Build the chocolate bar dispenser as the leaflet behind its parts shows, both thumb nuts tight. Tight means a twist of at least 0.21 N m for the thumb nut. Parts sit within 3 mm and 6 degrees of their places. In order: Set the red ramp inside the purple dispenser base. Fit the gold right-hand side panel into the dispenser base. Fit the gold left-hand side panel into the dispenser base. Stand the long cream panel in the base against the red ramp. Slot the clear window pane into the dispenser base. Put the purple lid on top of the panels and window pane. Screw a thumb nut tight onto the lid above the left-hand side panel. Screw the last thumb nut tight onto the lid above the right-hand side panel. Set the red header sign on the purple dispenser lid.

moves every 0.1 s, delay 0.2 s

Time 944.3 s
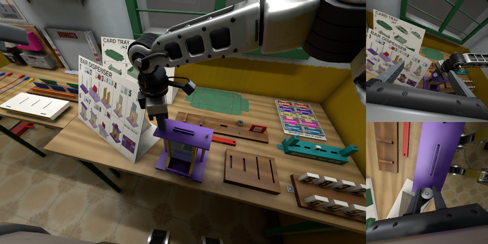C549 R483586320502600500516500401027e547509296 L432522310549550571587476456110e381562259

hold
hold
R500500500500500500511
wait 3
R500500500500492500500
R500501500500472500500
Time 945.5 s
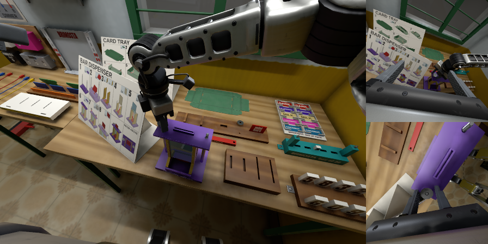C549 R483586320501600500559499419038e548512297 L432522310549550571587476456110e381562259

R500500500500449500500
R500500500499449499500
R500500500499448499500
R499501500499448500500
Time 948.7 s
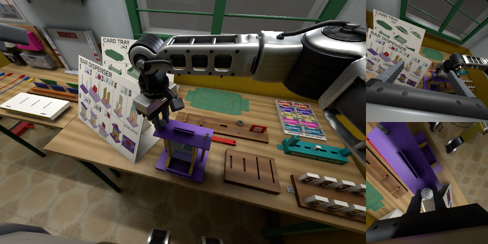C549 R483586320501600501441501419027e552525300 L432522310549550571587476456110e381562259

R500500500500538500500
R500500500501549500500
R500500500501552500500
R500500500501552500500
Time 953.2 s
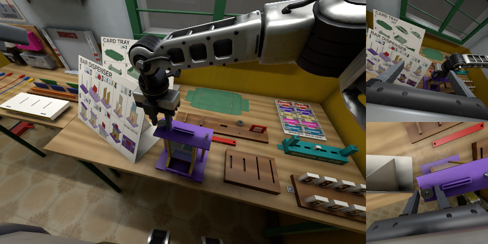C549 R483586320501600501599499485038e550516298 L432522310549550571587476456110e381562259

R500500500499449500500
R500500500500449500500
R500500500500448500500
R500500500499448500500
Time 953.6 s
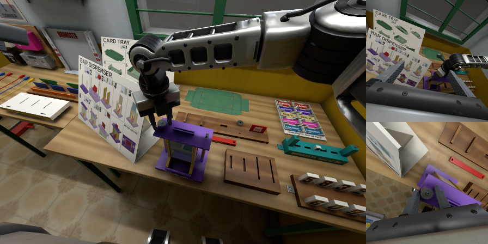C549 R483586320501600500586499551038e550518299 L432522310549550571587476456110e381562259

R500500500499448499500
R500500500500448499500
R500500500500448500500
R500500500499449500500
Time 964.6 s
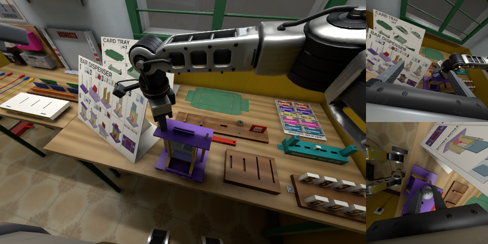C549 R483587320502600500483501599027e551521299 L432522310549550571587476456110e381562259

R500500500502552500500
R500500500501552500500
R500500500501552500500
R500500500502552500500
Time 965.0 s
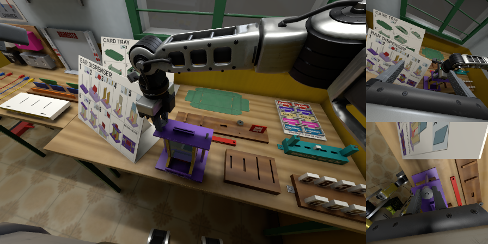C549 R483587320501600500558499582027e550519299 L432522310549550571587476456110e381562259

R500500500502552500500
R500500500501552500500
R500500500501552500500
R500500500501552500500
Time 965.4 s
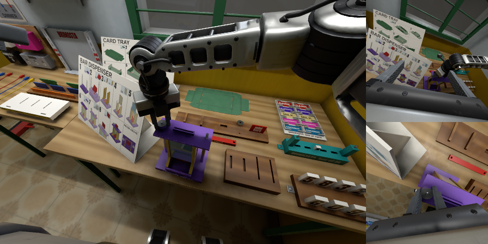C549 R483587320501600501599499517027e550517299 L432522310549550571587476456110e381562259

R500500500501551500500
R500500500501551500500
R500500500501552500500
R500500500501552500500
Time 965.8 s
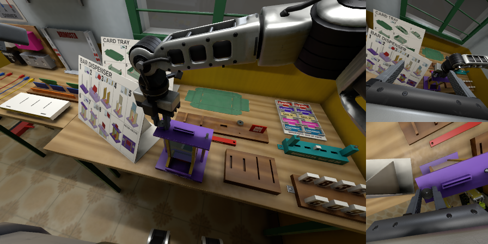C549 R483587320501600501582499442027e549514298 L432522310549550571587476456110e381562259

R500500500501551500500e496490497
R500500500501534501500
R500500500501513500500
hold
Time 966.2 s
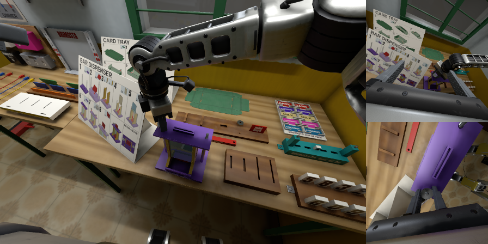C549 R483587320502600500521500402027e548511297 L432522310549550571587476456110e381562259

hold
R500500500500500500511
hold
hold
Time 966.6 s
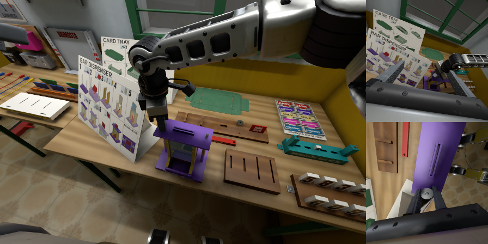C549 R483587320501600500516500401027e548511297 L432522310549550571587476456110e381561259

hold
R500500500500492500500
R500500500500472500500
R500500500500455500500
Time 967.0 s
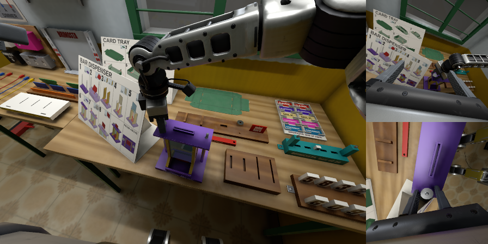C549 R483587320501600500517500401038e548511297 L432522310549550571587476456110e381561259

R500500500499449500500
R500500500499448500500
R500500500500448500500
R500500500500449499500
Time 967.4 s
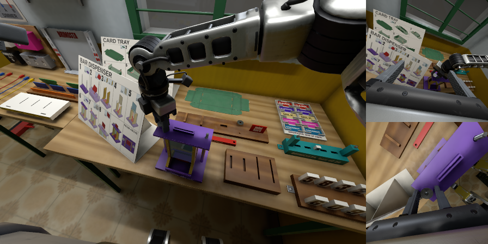C549 R483587320501600500574499433038e549514298 L432522310549550571587476456110e381561259

R500500500499449499500
R500500500499448500500
R500500501500448500500
R500500500500448500500
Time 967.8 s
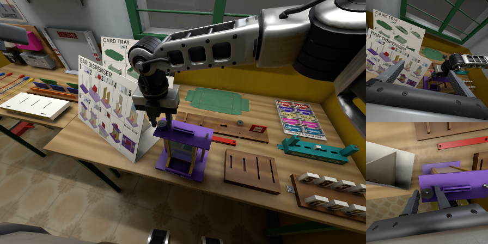C549 R483587320502600500600498504038e550517299 L432522310549550571587476456110e381561259

R500500500499448500500
R500500500499448500500
R500500500499449500500
R500500500500449499500
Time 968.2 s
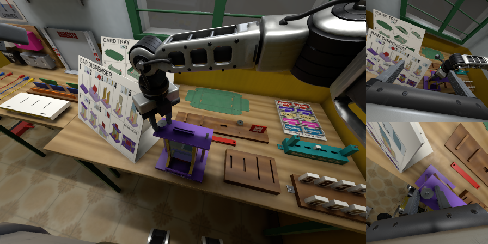C549 R483587320501600501574499567038e551519299 L432522310549550571587476456110e381561259

R500500500500448499500
R500500500499448500500
R500501500499448500500
R500501500499448500500
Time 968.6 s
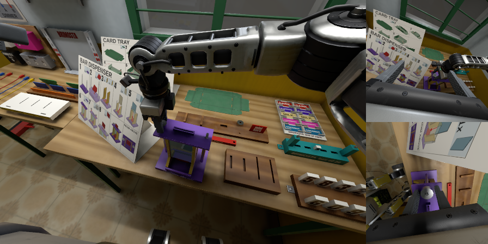C549 R483587320502600501495499600038e551522299 L432522310549550571587476456110e381561259

R500500500499448500500
R500499500500449500500
R500500500500449500500
R500500500499448499500
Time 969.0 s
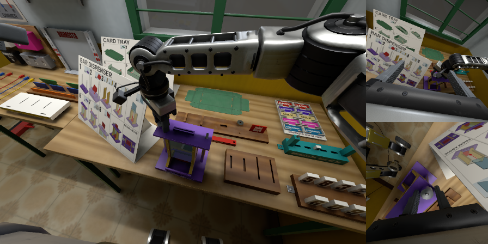C549 R483587320501600501426500567038e551524300 L432522310549550571587476456110e381561259

R500500500499448499500
R500500500500448500500
R500500500500448500500
R500500500499449499500
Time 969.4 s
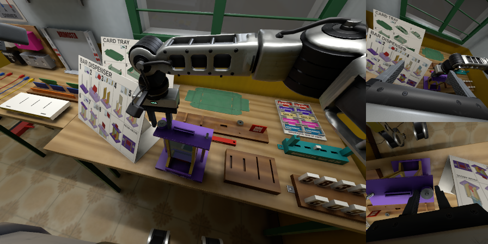C549 R483587320501600501400501495038e552525300 L432522310549550571587476456110e381561259

R500500500499449499500
R500500500499456500500
R500500500500476500500
hold
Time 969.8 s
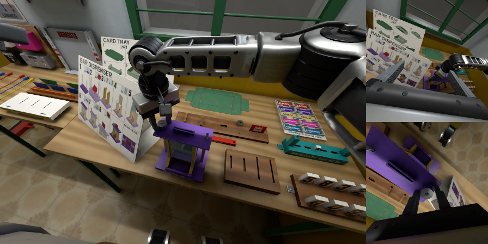C549 R483587320501600501431501427038e552526300 L432522310549550571587476456110e381561259

R500500500
R500500500500500500462
hold
hold
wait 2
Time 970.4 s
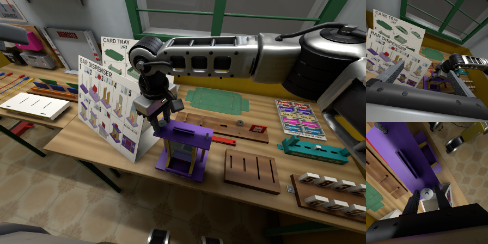C549 R483587320501600501441501419038e552526300 L432522310549550571587476456110e381561259

hold
R500500500500502500500
R500500500500518500500e498496500
R500500500500538500500
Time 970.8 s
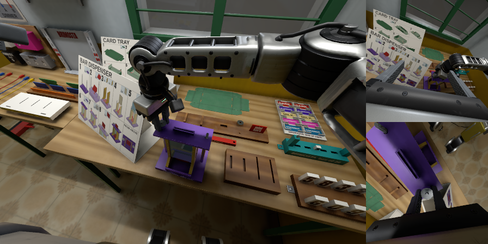C549 R483587320501600501441501419027e552526300 L432522310549550571587476456110e381561259

R500500500501549500500
R500500500501551500500
R500500500501552500500
R500500500501552500500
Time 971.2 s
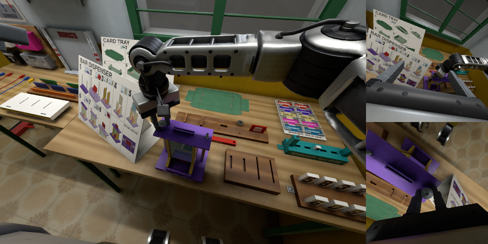C549 R483587320501600500410502455027e551525300 L432522310549550571587476456110e381562259

R500500500501552500500
R500500500501552500500
R500500500502552500500
R500500500502552500500
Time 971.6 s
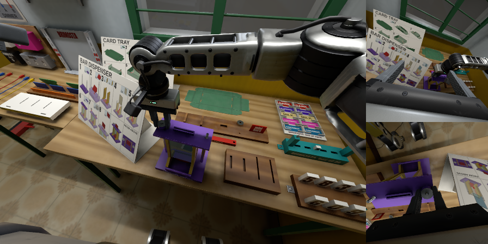C549 R483587320501600500405501532027e551524300 L432522310549550571587476456110e381562259

R500500500501551501500
R500500500501551501500
R500500500501552501500e500492499
R500500500501552500500
